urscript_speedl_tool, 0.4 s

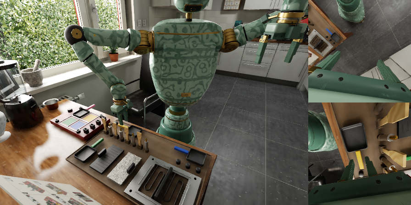R -178 528 715, 5 100 -3, -49 0 -87, 32. L 444 141 573, 0 100 0, 99 0 11, 110. Base. Camera 595, 0 49 87, 100 0 0

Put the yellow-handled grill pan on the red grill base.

speedl(in_tool([0.009, -0.003, 0.004, -0.01, -0.12, 0.00]), a=5) # right
rq_move(180) # right
speedl(in_tool([0.000, 0.000, 0.000, 0.00, 0.00, 0.00]), a=5) # left
rq_move(0) # left
set_base([0.000, 0.000, 0.000])
